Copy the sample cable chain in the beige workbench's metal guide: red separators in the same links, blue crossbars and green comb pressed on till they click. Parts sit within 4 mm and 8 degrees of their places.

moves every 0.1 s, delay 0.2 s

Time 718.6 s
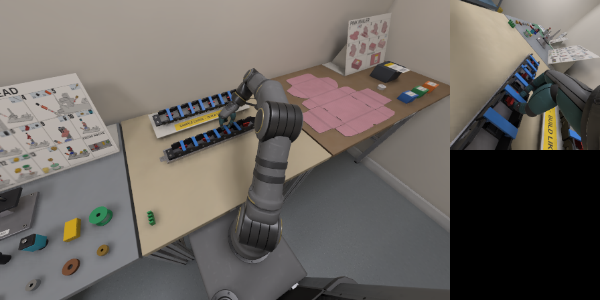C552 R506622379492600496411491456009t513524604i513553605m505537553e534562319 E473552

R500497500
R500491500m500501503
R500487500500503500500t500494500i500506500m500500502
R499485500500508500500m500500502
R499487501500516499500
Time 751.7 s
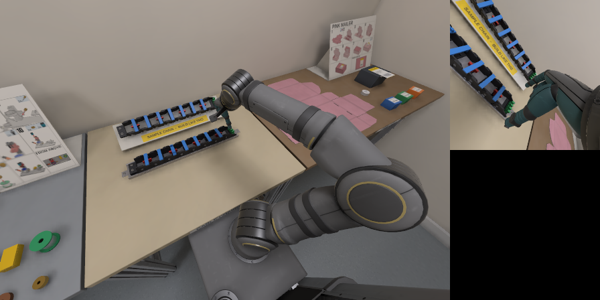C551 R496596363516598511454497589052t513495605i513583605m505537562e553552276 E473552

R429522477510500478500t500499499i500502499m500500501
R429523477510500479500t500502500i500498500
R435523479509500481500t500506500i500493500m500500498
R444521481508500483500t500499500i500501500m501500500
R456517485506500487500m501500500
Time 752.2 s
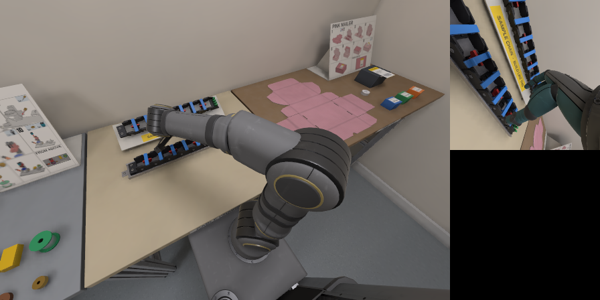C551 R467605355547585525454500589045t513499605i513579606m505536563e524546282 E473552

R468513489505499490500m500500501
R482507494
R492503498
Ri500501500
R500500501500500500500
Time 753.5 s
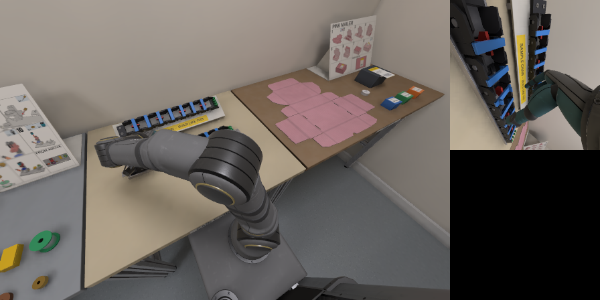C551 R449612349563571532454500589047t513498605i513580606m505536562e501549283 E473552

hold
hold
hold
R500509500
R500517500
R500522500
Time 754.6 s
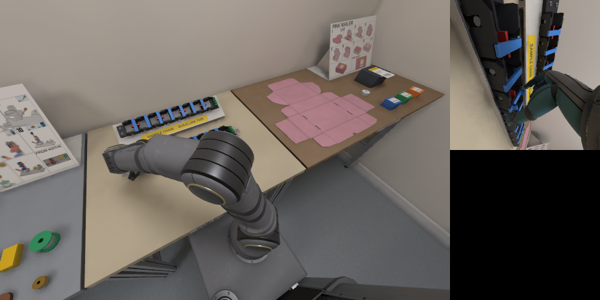C551 R449620349563571532454500589044t513500605i513577606m505536562e498550284 E473552

R500501501
Rt500503500i500496500
Ri500496500
Rt500502500
Rt500502500i500502500
Rt500498500i500501500
Rt500502500i500496500
Rt500506500i501490500m500500498
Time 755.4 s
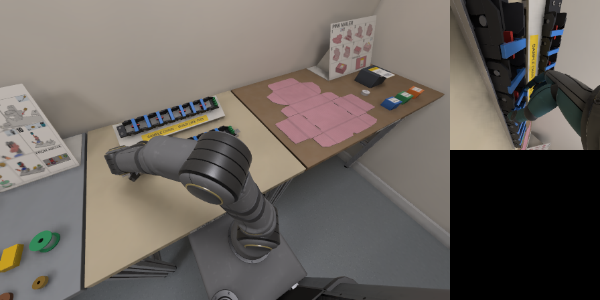C551 R449621349563571532454500589037t513505605i513573606m505536562e498550284 E473552

R501498500t500510499i501488499m500500497
R501497500t500509500
R501495500t500510499i501488499m500500497
R501494501t501512499m500500497
R501495501
Rm500500497
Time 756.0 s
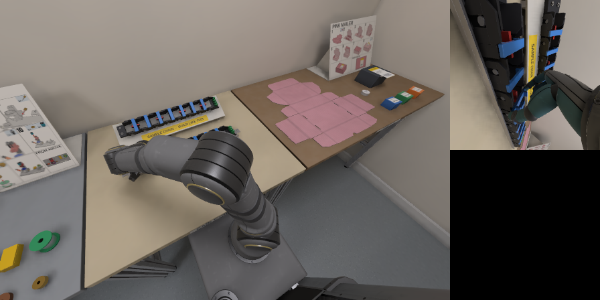C551 R449620349563571532454500589035t513506605i513569605m505536559e498550284 E473552

hold
hold
R500492497498498505500t500511500m500500498
R499486492494496511500
R499484486489493519500
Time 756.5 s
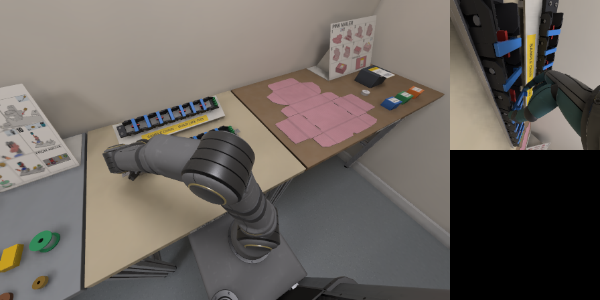C551 R449619349562571532454500589034t513506604i513570605m505537555e499550284 E473552

R498488481485491525500m500501499
R498491478481489529500
R497493476478488531500
R497494475475487532500e555499498
R497496475474487532500
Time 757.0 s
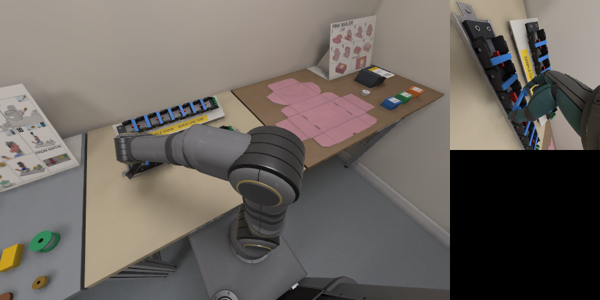C551 R447615341533592522443500582035t513506605i513570605m505537553e515546282 E473552

R496498475472487532500
R496502476471487531500
R495508477470487530500e540514534
R495515478470487528500e539522552
R496521479471488524500
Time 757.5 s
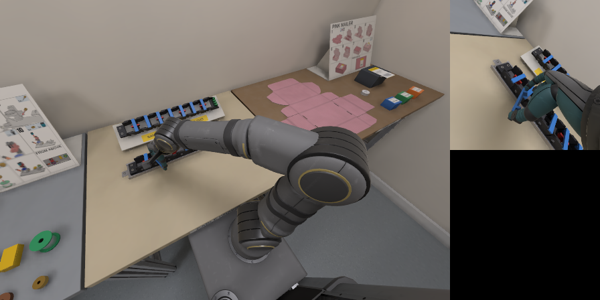C551 R443613327486598485427500569035t513506605i513570605m505538553e535546282 E473552

R496523481473489520500
R496521484478491515500
R497516488483493511500
R498510493
hold
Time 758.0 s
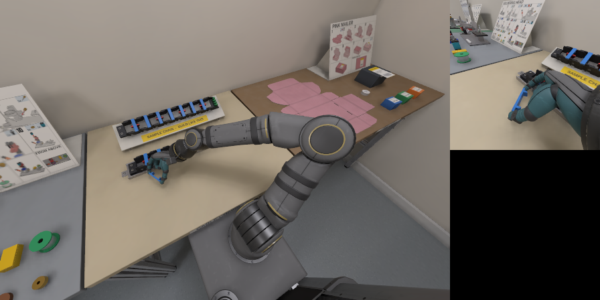C551 R441622319463576446417500556035t513506605i513570605m505538553e550559307 E473552

Rt501512499i500489499
hold
hold
R500501500505500496500
R499502500510500493500
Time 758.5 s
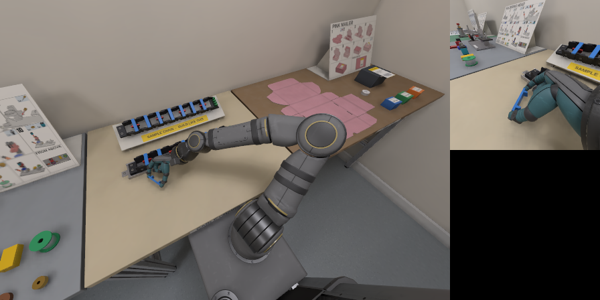C551 R440623318462571441416500554035t513506604i512570605m505538553e552565313 E473552

R498503500514500490500
R498503500514500490500
R499505500510500493500
R500508500
R500509501502500499500
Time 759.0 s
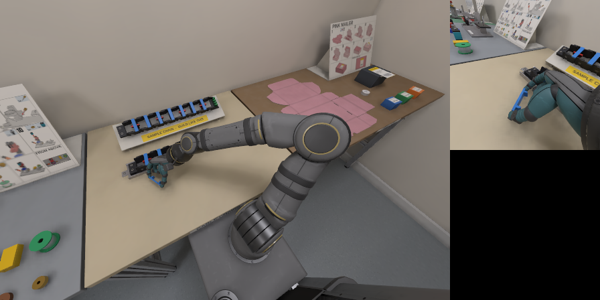C551 R440625318470583453416501554035t513506604i512570605m505538553e547557306 E473552

R500509501
R500508501
R501506500
hold
hold
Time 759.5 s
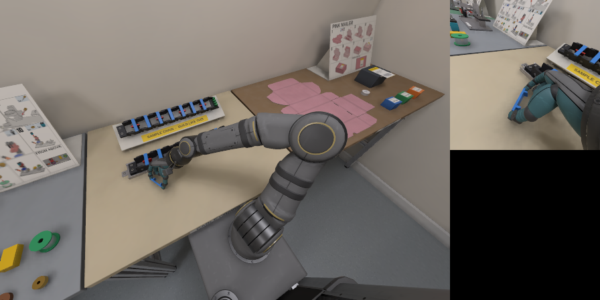C551 R440628318472585456416500554035t513506604i512570605m505538553e544555305 E473552

R500502500
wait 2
Rt500508500i500492500
Rt500503500i500497500
R500501500t500499500i500501500
Rt500499500i500502500
Rt500499500i500503500
Rt500498500i500504500
Rt500495500i500508500m500500501
Ri500509500m500499505
Ri500510499m500499506
Rt499501500m500499506
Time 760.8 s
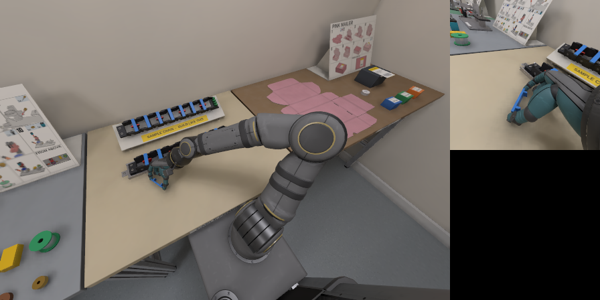C551 R440629318471585456416500555040t513502604i513571605m505538553e544556306 E473552

Ri499505499m500500505
R500495500i499499500
R500491500t499503501i500497501
R500488501t500502500
R500487501501500499500t500498500i500500501
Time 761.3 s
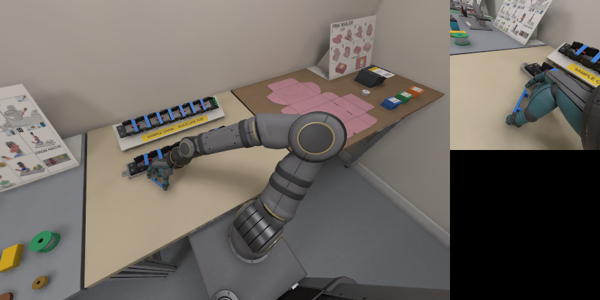C551 R440628318472585456416501554046t513500604i513581605m505536561e544555305 E473552

R500485500505500497500i500501500
R499483499511500493500
R498485497519500488500
R497491495525500483500
R497496494531500479500
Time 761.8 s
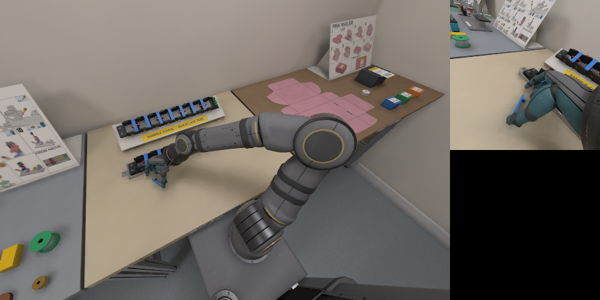C551 R440622318475588461416500555046t512499604i513580605m505536562e543553299 E473552

R497499494534500477500
R496500494536500476500
R495500494537500476500
R495500494537499476500
R495500495537499477500
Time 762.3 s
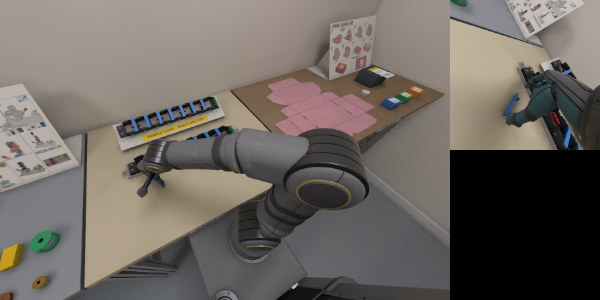C551 R440621317504600504416501555046t512499604i513580605m505536562e532546280 E473552

R496501496534499479500
R497502496530499482500
R497502497524500486500
R499502498518500489500
R499501499511500493500
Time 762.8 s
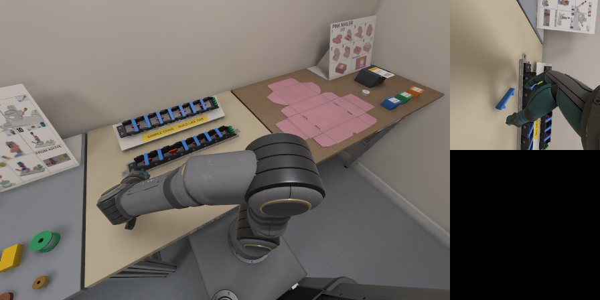C551 R440620317535578552416501555046t512499604i513580605m505536562e516546279 E473552

hold
hold
hold
R502501501500498500500
R504503502499497500500
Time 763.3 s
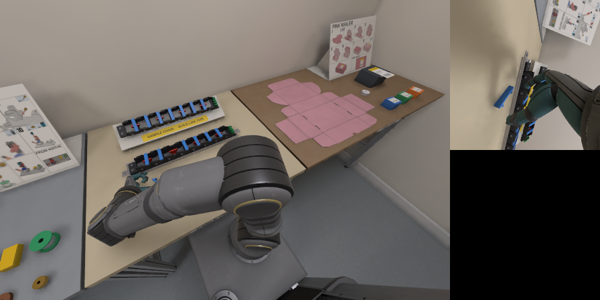C551 R439621316542564564416500555046t512499604i513580605m505536562e509547279 E473552

R504507502499497500500
R502510501
R501515501
R500517501t500503500i500497500
R500515501t500505500i500495500
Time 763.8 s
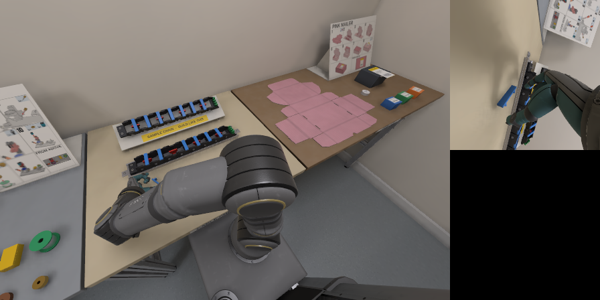C551 R440623317540564565415500552046t512499604i513580605m505536562e510547279 E473552

R500511501i500495500
R501506501t500504500i500495500
R501503501t500504500i500495500
Rt500504500i500495500
Ri500495500
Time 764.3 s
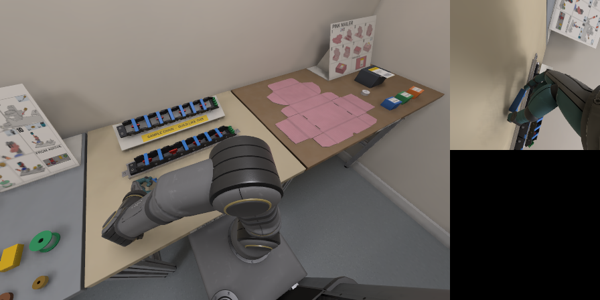C551 R440628317540564565415501552039t512504604i513574605m505536562e506547279 E473552

Rt500501500i500497500
Rt501505500i501494500m500500499
Rt501510500i501490500m500500497
Rt501511500i501489500
Rt501512499i501488499m500500497
Rm500500497
R500495501
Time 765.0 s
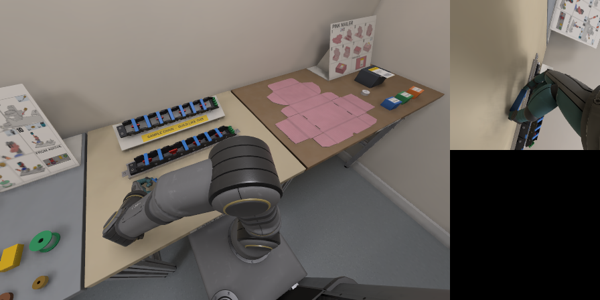C551 R440629317540564565415501552034t513506605i513570606m505537559e506547279 E473552

R501490500m500500497
R501487500
R501487501
R501484506495502503500i500489499m500500498
R503480512490504507500
R506477519483508513500
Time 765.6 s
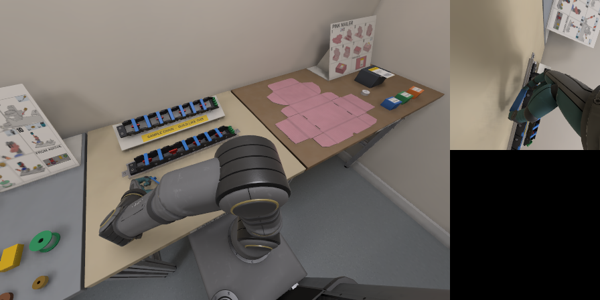C551 R440625316540565565415501552034t513506604i513570605m505537555e509547279 E473552

R508477525477510517500m500501499
R509477531472512521500e536499502
R510478534470513525500e535500503
R511482535470513528500
R512487535471513529500
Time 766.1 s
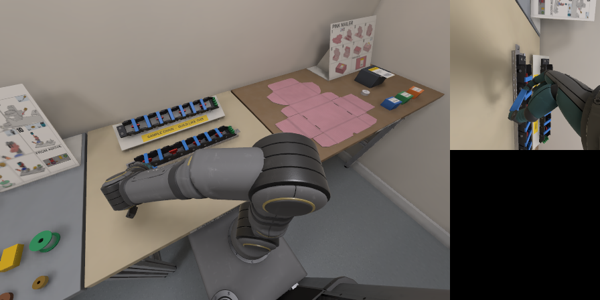C551 R442617324532585541421500562035t513506604i512570605m505537553e521545279 E473552

R513493535473513531500
R513498535474514532500
R514502535475514533500
R513504534477513533500
R513505532480512531500e528510528
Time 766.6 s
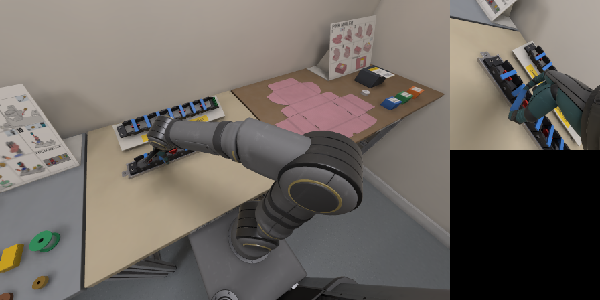C551 R445611335494600496435499576035t513506604i512570605m505538553e532545279 E473552

R512506528483511528500
R510510522487509522500
R507511516490507517500
R504509510494505510500t499512500m500500499
hold
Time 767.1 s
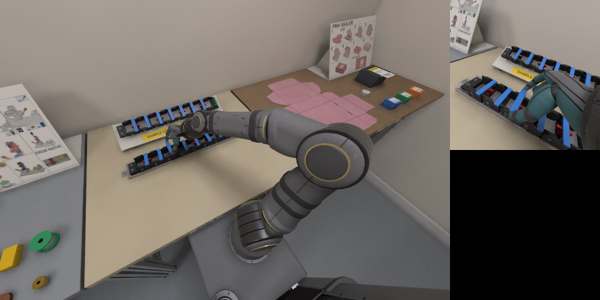C551 R449614348450582474450497587035t513506604i512570605m505538553e544551292 E473552

hold
hold
hold
hold
hold
R500500500
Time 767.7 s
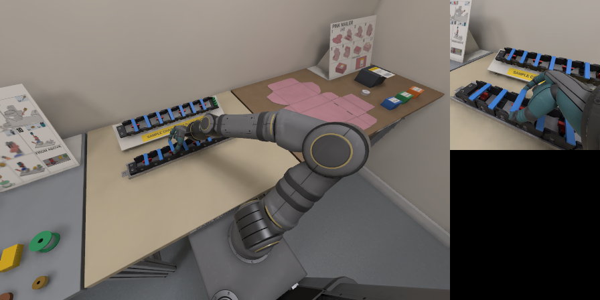C551 R450616351442576472454497589035t511506605i512570605m505538552e548554296 E473552

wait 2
R499503500
R499506500t502512499
R499508500
R500507500
R500507500
R500506500
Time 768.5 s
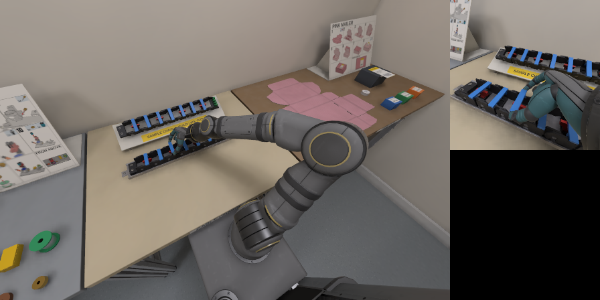C551 R450618350442576472454497589035t512506604i512570605m505538552e548554297 E473552

R500505501
R500504501
hold
R500502500
hold
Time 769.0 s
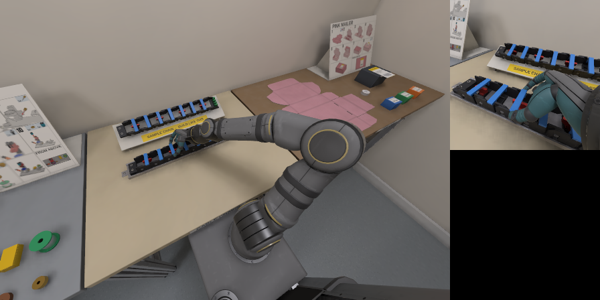C551 R450620350442576472454497589035t513506604i512570605m505538552e548555299 E473552

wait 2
Rt500509500i501491500
Rt500503500i500497500
R500499500t500499500i500501500
Rt500498500i500501500
Rt500498500i500501500
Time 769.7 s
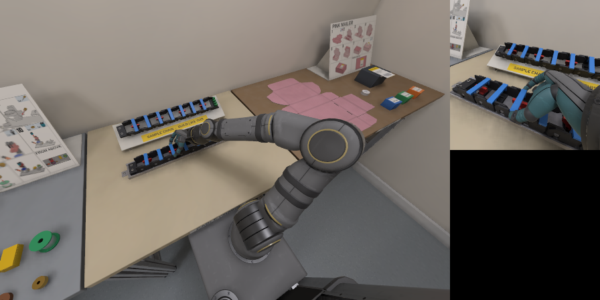C551 R450621350442576472454497589035t513506604i512571605m505538552e548555299 E473552

Rt500497500i500502500
Rt500495500i500506500m500500502
Rt500497500m500499505
Ri500503500m500499507
Rm500499506
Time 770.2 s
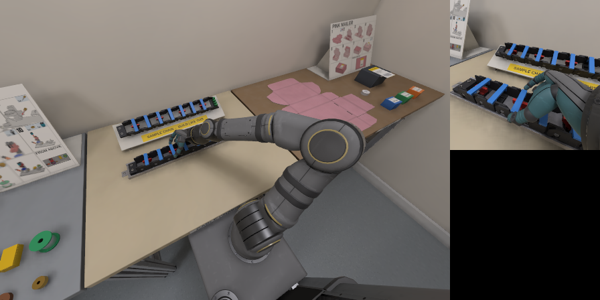C551 R450621350442576472454497589042t512502604i512576605m505537553e548555299 E473552

R501499501m500500505
R501493501
R500487502500500499500m500500502
R496486506503500493500
R491489511507501487500m500500501
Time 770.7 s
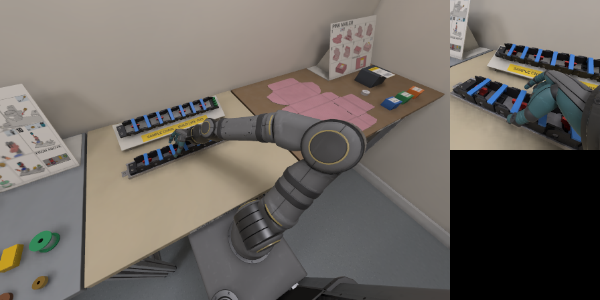C551 R450619350442576472454498589043t513501604i512577605m505536561e549555298 E473552

R489494512509501483500
R489497512510500482500
R491498510510500481500
R492499509511500481500
R492501508511500481500
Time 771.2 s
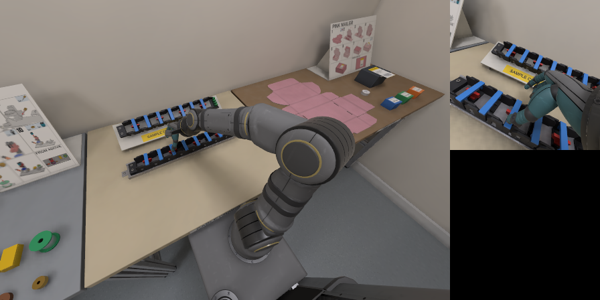C551 R447616355459589481454497589043t513501604i512577605m505536562e534548291 E473552

R492503508510500482500
R495505506507501487500
R498507503
R500510501
R500512501
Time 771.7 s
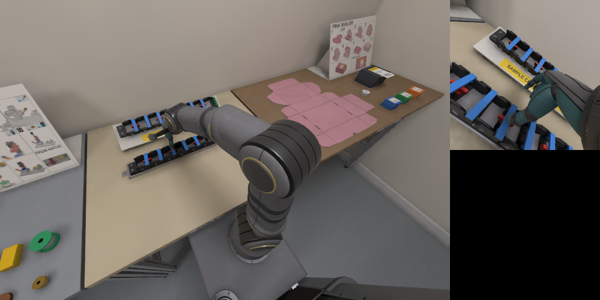C551 R445617358482598494454497589043t513501604i512577605m505536562e519546285 E473552

R500513501
R500516500
R501515500
Rt501502501
Rt500502501
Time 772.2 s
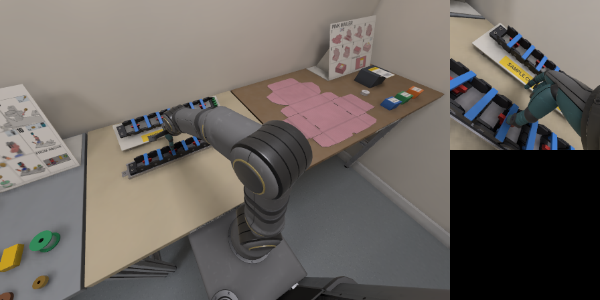C551 R443618357483598494453498588044t513500604i512577605m505536562e515544284 E473552

hold
hold
R499503500t499495501i500506500
R500491500t499489499i500511499
R504476500t500486497i501510498
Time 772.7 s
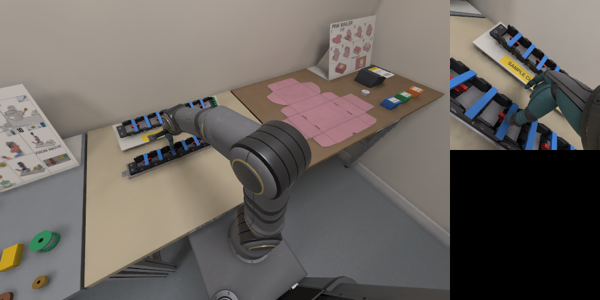C551 R444618356484598493453499588043t513501604i512578605m505536562e514545284 E473552

R512460501t500489497
R528454501t500496499
R542455500i500503499
R555460499
R561466498e561516492
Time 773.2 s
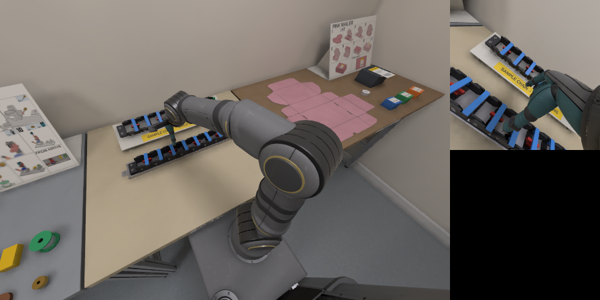C551 R451606358483598495454497589060t513488603i513586605m505536562e526546285 E473552

R559475498
R552483498
R539490499
R527494499
R515498500
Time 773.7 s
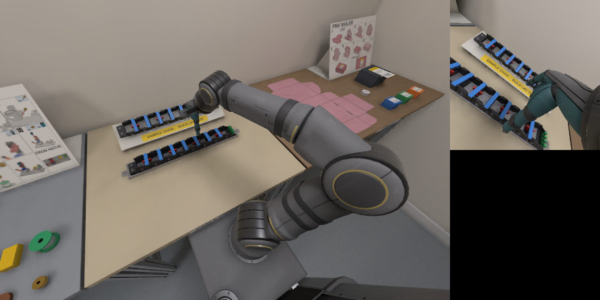C551 R474594357482598496454496589061t513489603i513588604m505536562e550552282 E473552

R507499500
hold
hold
hold
hold
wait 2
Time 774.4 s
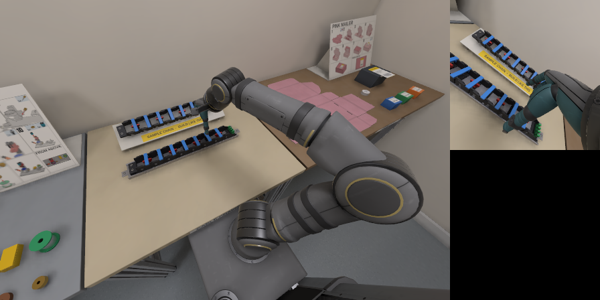C551 R480593356483598495454496589061t513489603i513588604m505536562e555555280 E473552

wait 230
R498501501t500503501i500499500
R491503500t500509501i500495501
R481506498i500495501
R468510495t500503501
R457513493t500505501i500497500m500500499
R448517492t500501500i500504499m500501500
R442519491t500501500i500504499m500501500e458485510
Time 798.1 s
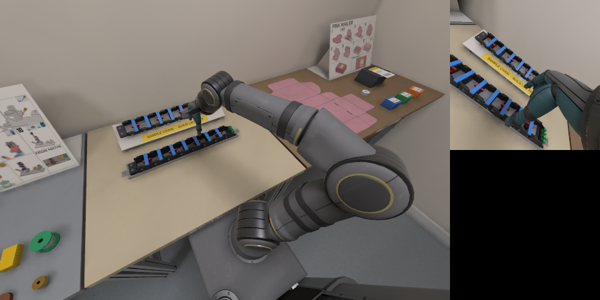C551 R472595355483598495454497589049t513496605i513579607m505536562e551553280 E473552

R439522491t500503501i500501500m500500499
R438524490500499501500t500508501i500494501m500500497
R438526490t500510501i500492501
R439527490t500508500m500500497
R444526491m500500497
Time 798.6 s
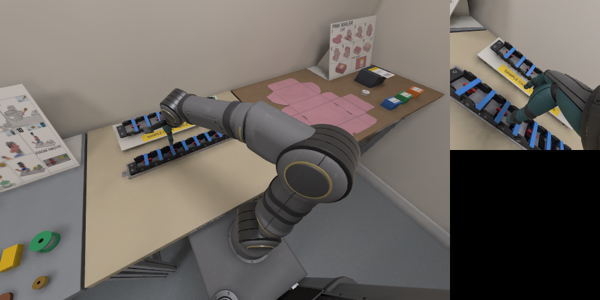C551 R446603349484599495453497588041t513503606i513576607m505537560e532545282 E473552

R451524493t500491499i500509498m500500503
R462520495i500509498
R472517496t500491499
R484513498
R492510499
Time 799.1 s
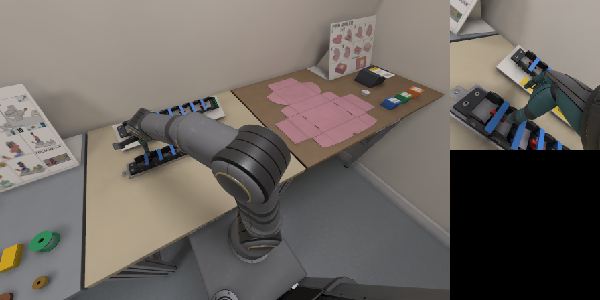C551 R424614346484598495453497588045t513500605i513579606m505537561e509545282 E473552

R498511501
R500514501
R501515501
R501518500
R501518500
